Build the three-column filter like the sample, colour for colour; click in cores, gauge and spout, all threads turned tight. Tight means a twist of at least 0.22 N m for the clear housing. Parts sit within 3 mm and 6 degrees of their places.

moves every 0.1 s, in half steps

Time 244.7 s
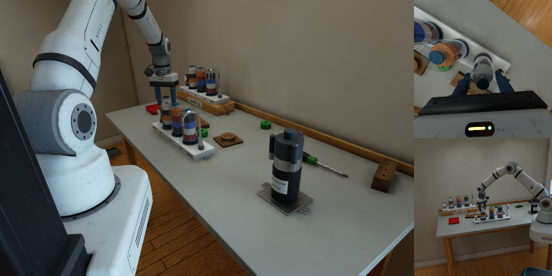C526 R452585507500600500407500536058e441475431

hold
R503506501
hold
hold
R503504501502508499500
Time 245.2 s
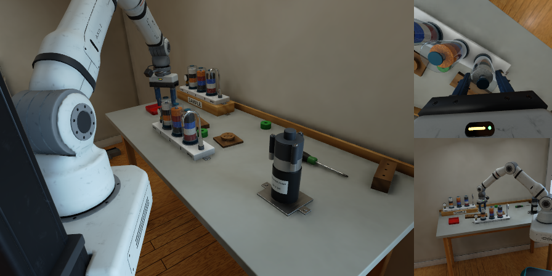C526 R452585507500600500407500536057e441475431

R503502501502522499500
R503502501500552500500
R503502501500582500500
R503502501499598498500
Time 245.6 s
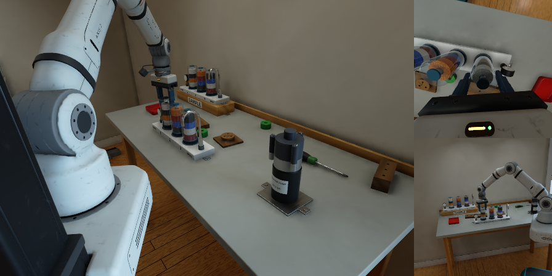C526 R452585507500600500431500572057e441475431

R503502501499602498500
R503502501499602498500
R503502501499600498500
R501502502499600498500
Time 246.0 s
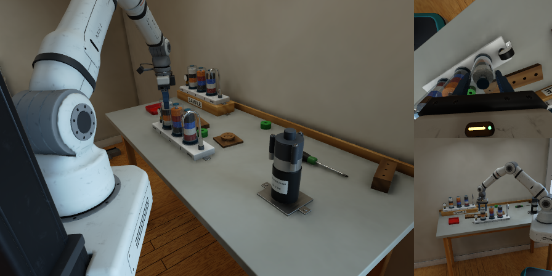C526 R452585507500600501497499600057e441475431

R501502502499602498500
R501502502499602498500
R501502502497602499500
R501502502497602499500
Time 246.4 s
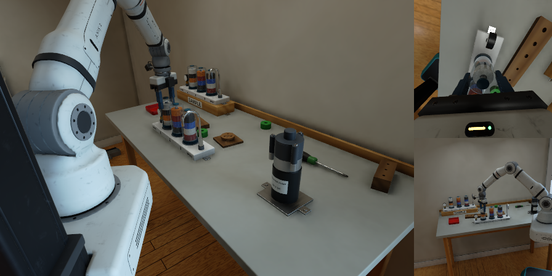C526 R452585507500600501565499576057e441475430

R502502504497600499500
R502502504497600499500
R502502504497594499500
R502500504498562501500
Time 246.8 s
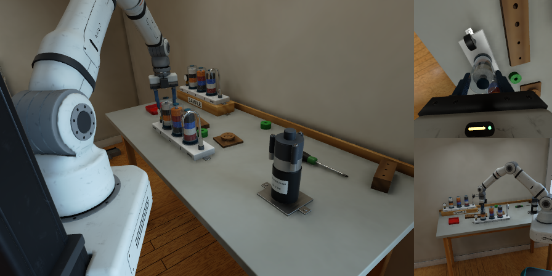C526 R452585507500600501598499518057e441475430

hold
hold
hold
R503502505498498501510
R503502505498488501500
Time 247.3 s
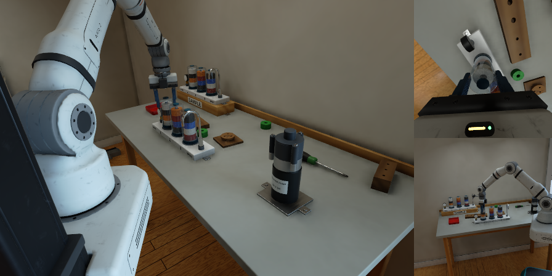C526 R452585507500600500599499515058e441475430

R502502504500452500500
R501498497500416500500
R498496496500396500500
R500498500498392501500
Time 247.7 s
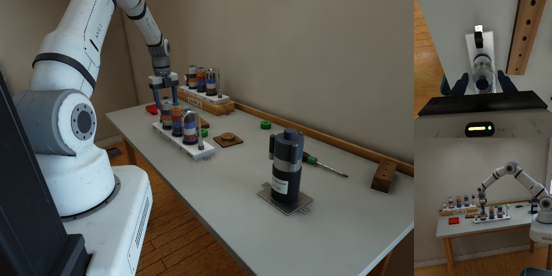C526 R452585507501600501579499562067e441475431

R500500500498392501500
R500500500501392502500
R499500498501392502500
R500500500500394500500
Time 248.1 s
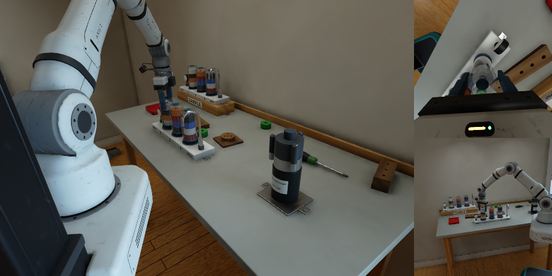C526 R452586507500600500511500599067e441475431

R500500500500392500500
R500498500500392500500
R499498498500392500500
R499500498500392500500
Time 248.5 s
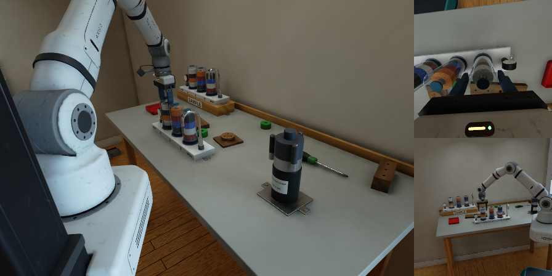C526 R452585507500600500437500578067e441475431

R500500500500392500500
R500500500498392501500
R500500500498392501500
R500500500500394500500
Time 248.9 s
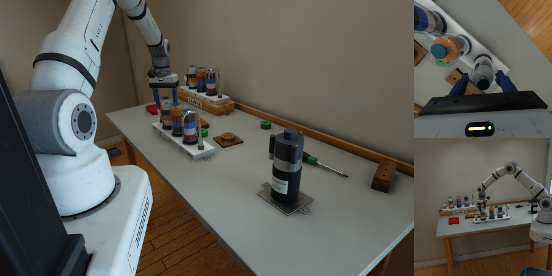C526 R452586507500600500400500500067e441475431

R500498500501394502500
R499498498501392502500
R501500497500392500500
R500500500500392500500
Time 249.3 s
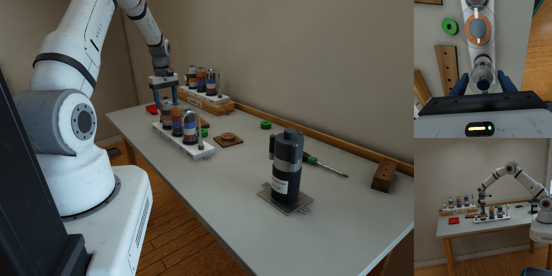C526 R452585507500600500423500436067e441475431

R500500500500392500500
R500500500500392500500
R499500498500392500500
R499498498501392502500
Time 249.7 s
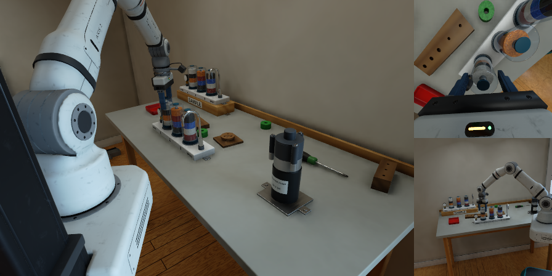C526 R452586507500600500492500400067e441475431

R500498500501392502500
R500500500500398500500
R500500500500430500500
R500500500500466500485
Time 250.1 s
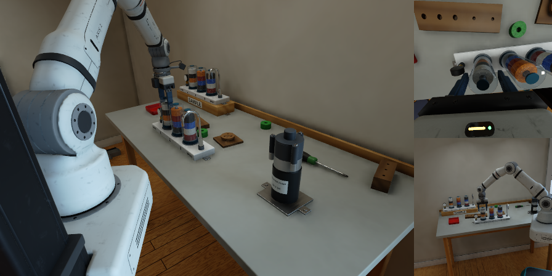C526 R451586507500600500556500417067e441475431

R502498499500488500500
hold
R500500500500508500500
R499500498500524500500
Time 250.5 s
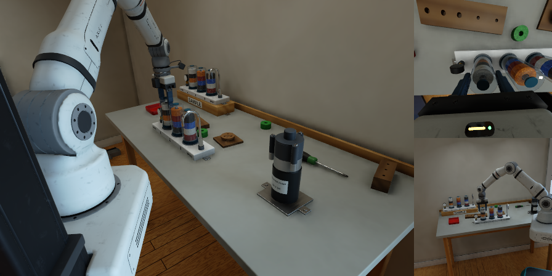C526 R452585507500600500559500420058e441475431

R499500498500556500500
R499500498500588500500
R500500500500606500500
R500500500500608500500
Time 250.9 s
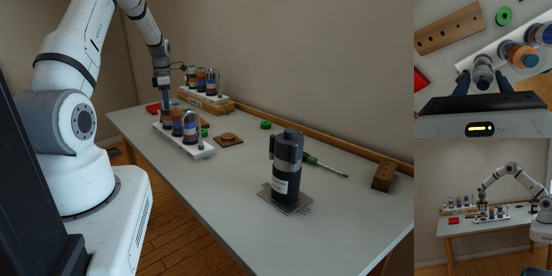C526 R452586507500600500507500400058e441475431

R500500500499608498500
R500500500499608498500
R500500500499608498500
R500500500499608498500
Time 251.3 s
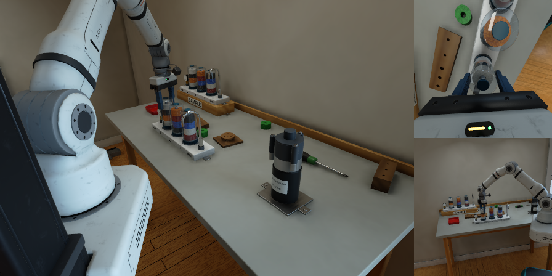C526 R452586507500600500434500425058e441475431

R500500500499608498500
R500500500499608498500
R500500500499608498500
R502500499497608499500
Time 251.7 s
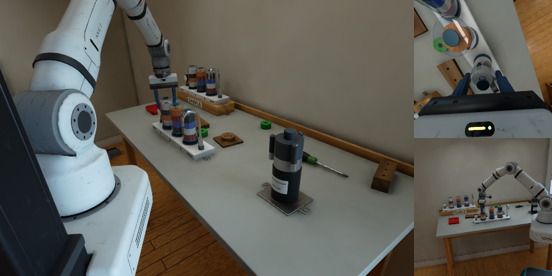C526 R451586507500600501400500494058e441475430

R502500499497608499500
R502500499497608499500
R502500499499608498500
R502500499499608498500
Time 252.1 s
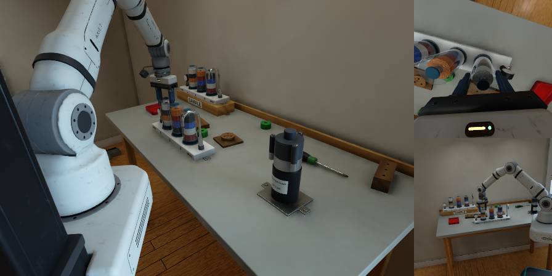C526 R451586507500600501426499567058e441475430

R502500499497608499500
R502500499497608499500
R502500499497608499500
R502500499497608499500
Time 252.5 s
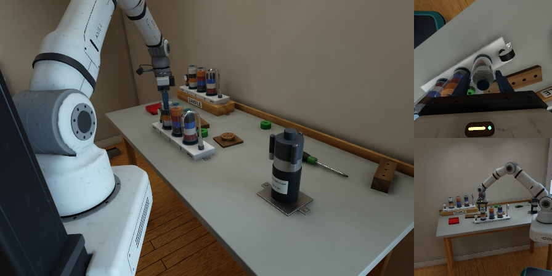C526 R451586507500600501496499600058e441475430

R502500499497608499500
R502500499497608499500
R502500499498610501500
R501500497498610501500
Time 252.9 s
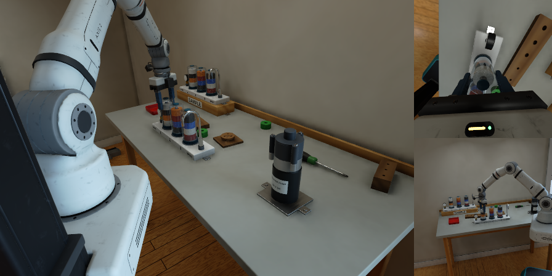C526 R451586507500600501568499573058e440475431

R501500497498608501500
R501500497498600501500
R501500497498564501500
R501500497498524501500
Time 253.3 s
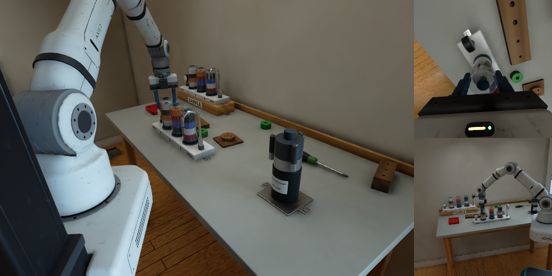C526 R452586507501600501599499515058e440475431

hold
hold
R501500497498496501510
R501500497498488501500
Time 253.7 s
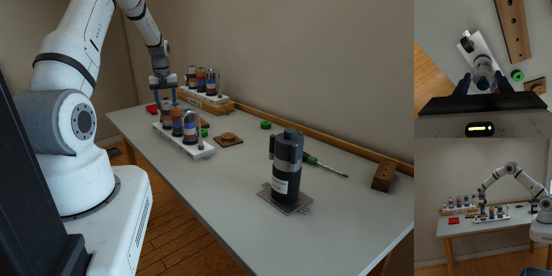C526 R452586507501600501599499515058e440475431

R501500497498452501500
R500500500498414501500
R500500500498394501500
R499500498500392500500
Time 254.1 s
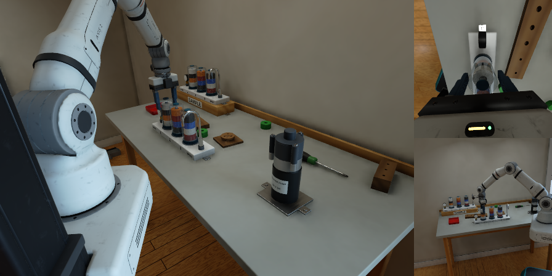C526 R452586507501600500572500569068e441475431

R499498498501392502500
R500498500501392502500
R501500502500392500500
R500500500500392500500
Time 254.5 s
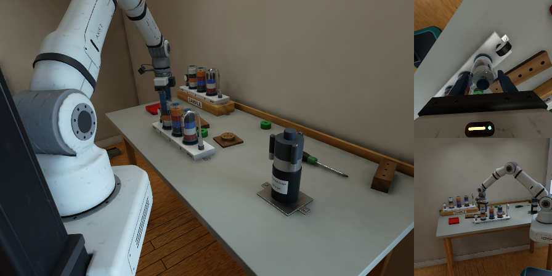C526 R452586507500600500501500600068e441475431

R499498498500392500500
R500498500500392500500
R500500500500392500500
R500500500498392501500
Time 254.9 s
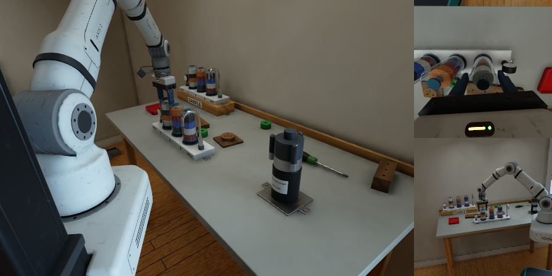C526 R452586507500600500429500571068e441475431

R500500500498394501500
R500500500500394500500
R499500498500392500500
R499498498500392500500
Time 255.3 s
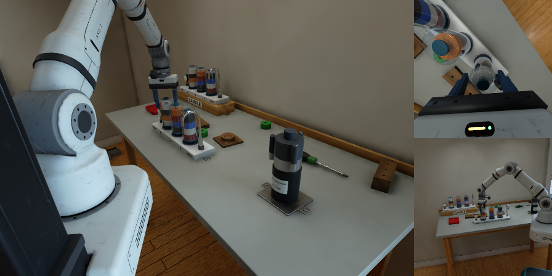C526 R452586507501600500400501500068e441475431

R500498500501392502500
R500500500501392502500
R500500500500392500500
R500500500500392500500
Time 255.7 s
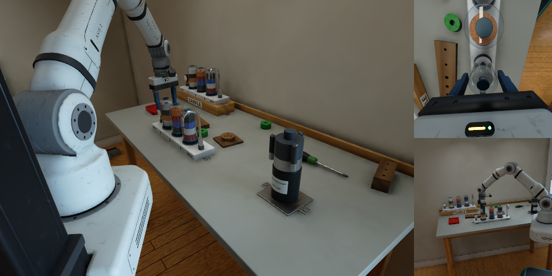C526 R451586507500600500430500429068e441475431

R500500500500392500500
R500500500500392500500
R500498500500392500500
R500498500500392500500
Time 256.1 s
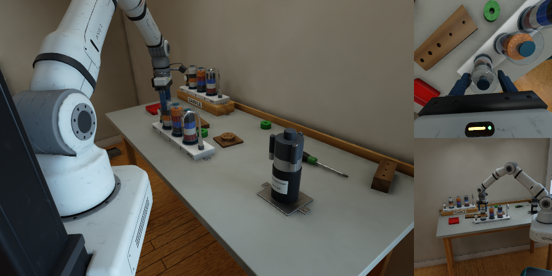C526 R451586507500600500502500400068e441475431

R500500500500392500500
R500500500501400502500
R500500500501432502500
R502500499500466500483
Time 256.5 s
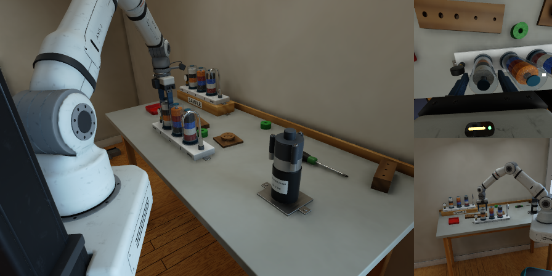C526 R452586507500600500558500418068e441475431

R499500498500486500500
R499498498500496500500
R500498500500508500500
R500498500500524500500
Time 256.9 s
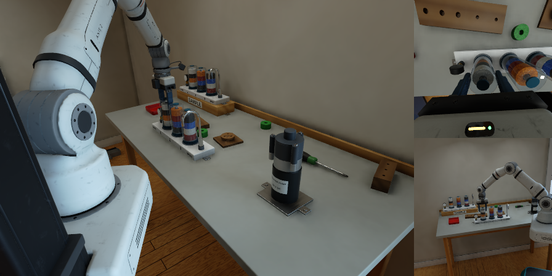C526 R451586507500600500558500418057e441475431

R500498500500556500500
R500498500500588500500
R500498500499604498500
R500498500499608498500
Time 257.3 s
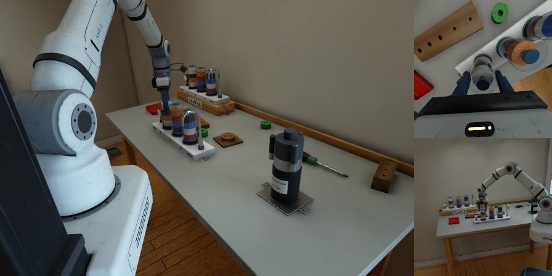C526 R451586507500600500498500400057e441475431

R500498500499608498500
R500498500499608498500
R500498500499608498500
R500498500499608498500
